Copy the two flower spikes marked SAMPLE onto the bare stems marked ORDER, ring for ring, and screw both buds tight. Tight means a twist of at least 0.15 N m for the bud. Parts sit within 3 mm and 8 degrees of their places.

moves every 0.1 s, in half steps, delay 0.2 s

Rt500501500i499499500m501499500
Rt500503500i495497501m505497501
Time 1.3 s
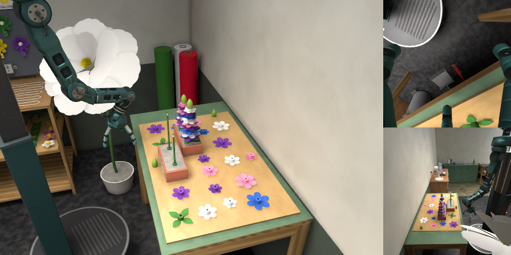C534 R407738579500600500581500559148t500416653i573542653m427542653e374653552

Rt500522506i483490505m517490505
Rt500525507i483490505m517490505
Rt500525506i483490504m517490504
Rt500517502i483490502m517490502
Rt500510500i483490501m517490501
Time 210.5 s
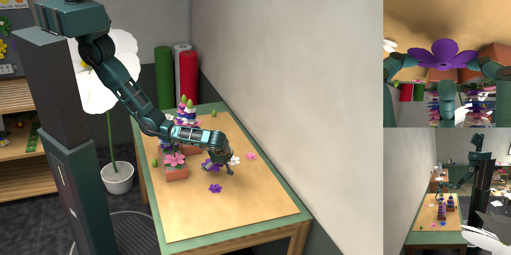C534 R517725520466578552406468487063t500443649i537521652m519489599e459672513

R495484434465468462500
R497488428463468460500
R497490426463470460500
R497494424463472460500
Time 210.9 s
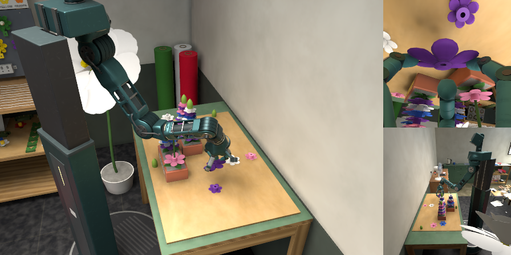C534 R517718508480595526405488471063t500443649i537521652m519489599e453676514

R497502426466474458500
R500508429467476454500
R502516433465480452500
R503522435465484450500
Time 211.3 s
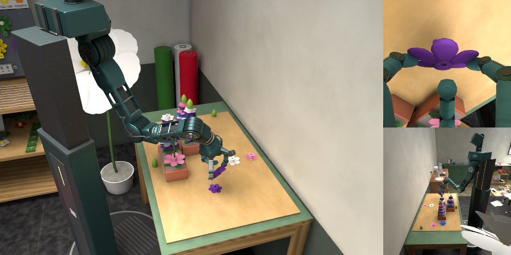C534 R517717491507600499412506453063t500443649i537521652m519489599e443681514

R502526441468486446500
R501530447468490446500
R501532455468494446500
R502532462468498446500
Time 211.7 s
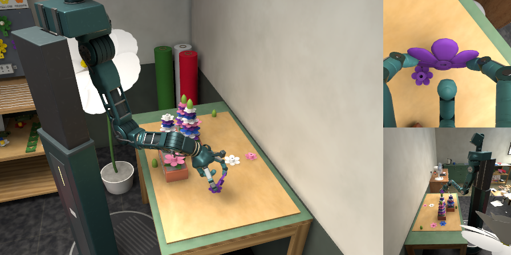C534 R518721477543588479424523439063t500443649i537521652m519489599e429686518

R497534463467504450500
R493538466470508457500
R491542474479508471500
R493538484487506483500
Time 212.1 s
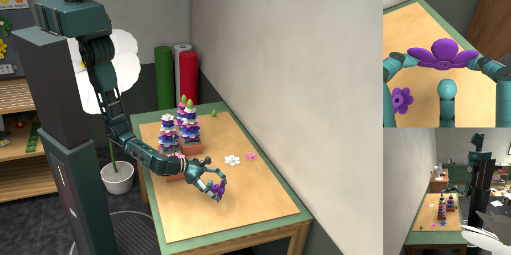C534 R519726469569564466435534432063t500443649i537521652m519489599e421688523

R496522491493504493500
R498508498
hold
hold
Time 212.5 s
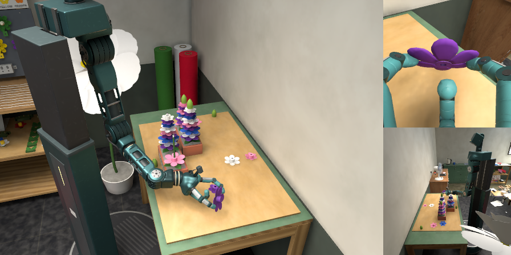C534 R518734464577545455438537431063t500443649i537521652m519489599e421688522

hold
R502510500
R502518500
R500522500
R500522502
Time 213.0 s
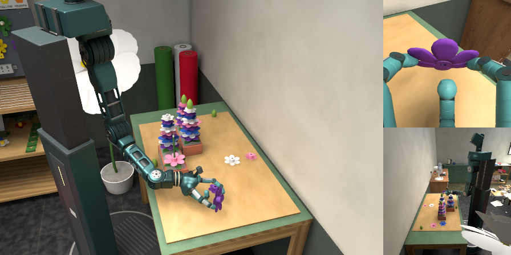C534 R518734464577545454438537431063t500443649i537521652m519489599e421688522

R497520504
R493516505
R493508503
hold
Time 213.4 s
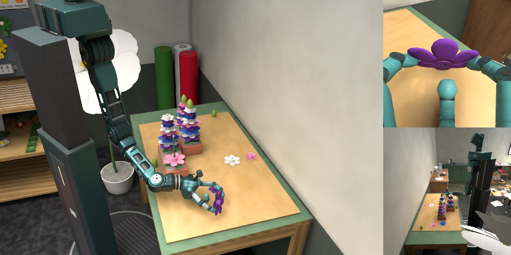C534 R518739464577545454438537431063t500443649i537521652m519489599e423687520

hold
Rt500498499i508505500
Rt500494498i510506501
hold
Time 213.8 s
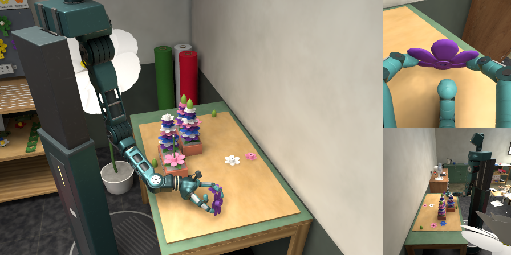C534 R517740465577545454438537431063t500443649i537521652m519489599e423687520

Rt500498499i510506500
Rt500503500i508505499
Rt500505500i505503499
Rt500504500
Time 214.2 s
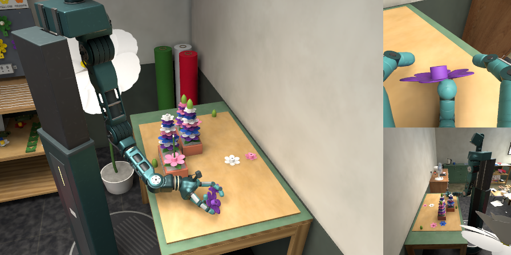C534 R517740465577545455438537431075t500438648i547527653m519489599e423687520

Rt500503500
hold
hold
R491490506t500501499
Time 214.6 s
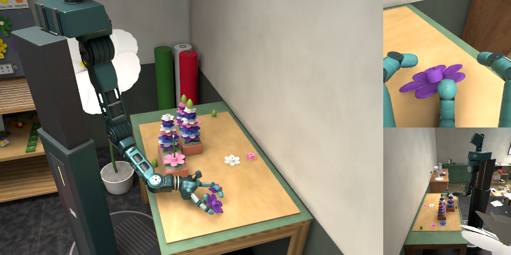C534 R517740465577545455438537431075t500443648i552530652m519489599e423687520

R483478511
R479470514t500501499
R477470512t500501500
R477472512t500501500
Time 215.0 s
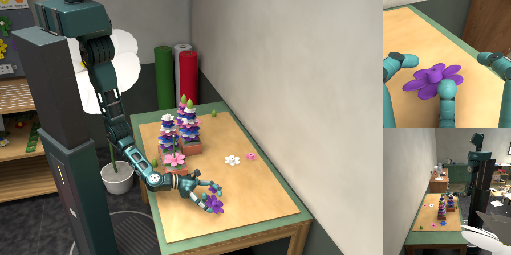C534 R515738466577545455438537431074t500445647i552530652m519489599e420688523

R482474509
R489484506
hold
hold
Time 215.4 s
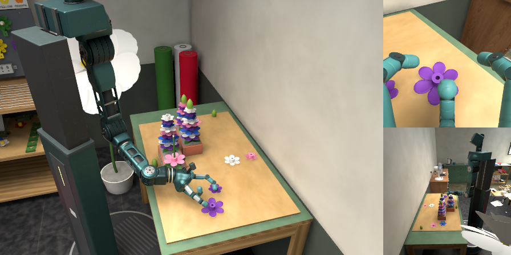C534 R511733468577545455438537431074t500446647i552530652m519489599e415689528

hold
Rt500512500i490494500
Rt500514500i491495500
Rt500514500i492495501
Rt500513499i493496501
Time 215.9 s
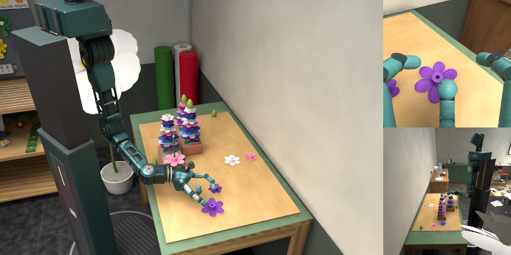C534 R510732468577545455438537431067t500451647i548527652m519489599e414689529

Rt500513498i493496501
Rt500513498i493496500
Rt500511498i493496500
Rt500508498i493496500
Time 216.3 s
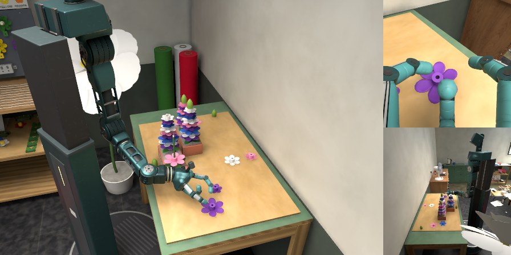C534 R510732468577545455438537431048t500469646i539522653m519489599e414689529

Rt500505498i493496500
Ri493496500
Rt500501500i494496500
hold
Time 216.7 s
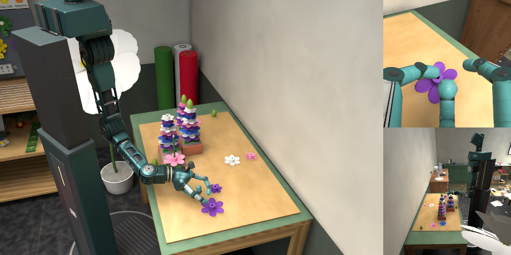C534 R510732468577545455438537431036t500478643i531518653m519489599e414689529

R502496502
R507484506502498502500
R514472513501496504500t500499501
R529466528502492509500
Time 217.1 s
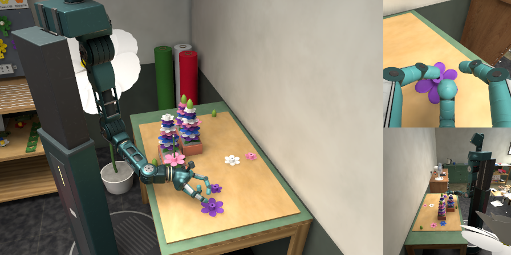C534 R510731469577545455438537431032t500479643i526515653m519489599e414689529

R544466542503488513500
R553472550503488517500
R553482548503490517500i500500499
R545490540501494515500
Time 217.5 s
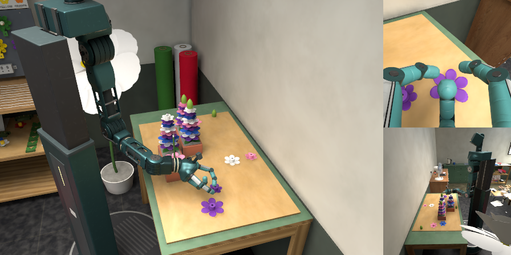C534 R517725475576552460440533428032t500478644i526515653m519489599e415689529

R531496529500496510500
R515500515
R505500505
hold
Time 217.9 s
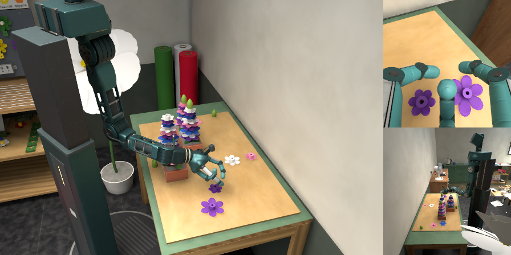C534 R526723483572559463440528425032t500478644i525515652m519489599e418688528

hold
B499500500
B491500500
B477500500
B461500500
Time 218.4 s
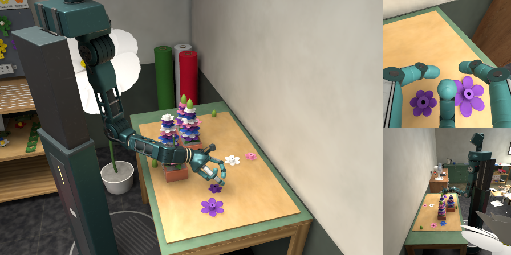C534 R526723483572559464440528425032t500478644i526515652m519489599e419688527

B449500500
B443500501
B444500501
B452500501
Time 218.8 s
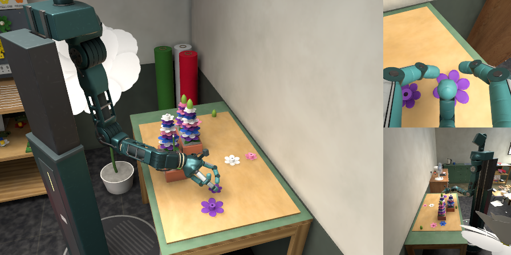C534 R519723476572559463440527425032t500478644i526515652m519489599e409688517

B466500500
B483500500
hold
hold
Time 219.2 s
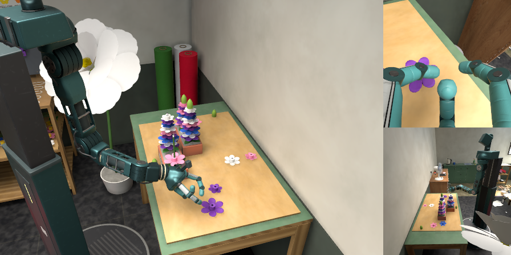C534 R502723458573559464440529425032t500478644i526515652m519489599e395688502

hold
hold
hold
hold
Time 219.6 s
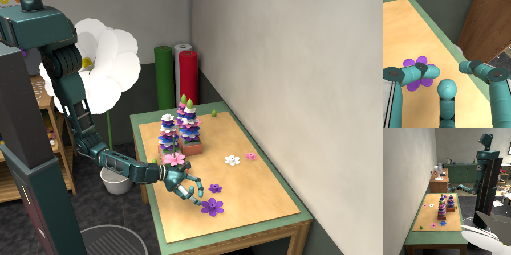C534 R502723458572559464440528425032t500478644i526515652m519489599e395688502

hold
hold
R514502513499500504500
R526506524500498508500
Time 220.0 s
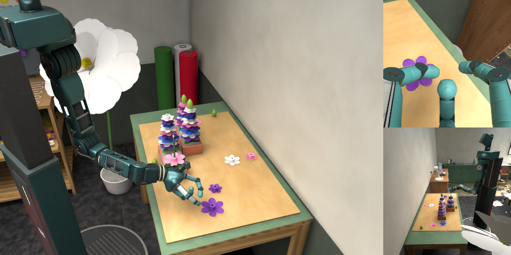C534 R502723457573559464440528425032t500478644i526515652m519489599e395688502

R539514539501498515500
R549524547500500518500
R551536549499500516500
R542544543498500512500
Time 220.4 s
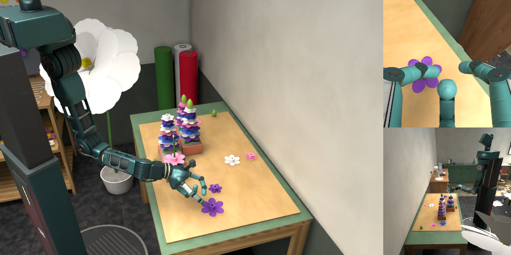C534 R506725462569563464439525425032t500478644i526515652m519489599e398688501

R525544528498502508500
R510536512
R501520504502500502500
hold
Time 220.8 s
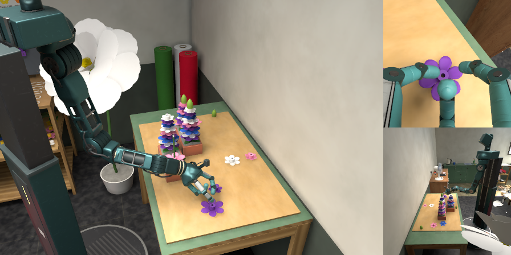C534 R515733470563568463436518425032t500478644i526515652m519489599e406687500

R500500500
hold
R500504498
R499518496
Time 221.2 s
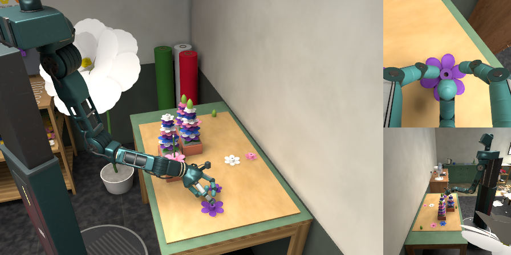C534 R515736471562569463436517425032t500478644i526515652m519489599e407686500

R499532494
R499538496
R500536498
R500524500
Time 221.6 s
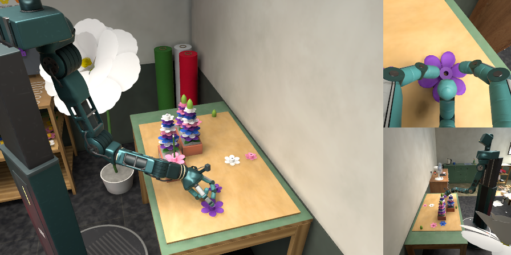C534 R515739470562569463436518425032t500478644i526515652m519489599e407686499

hold
hold
hold
Rt500502500i496498501
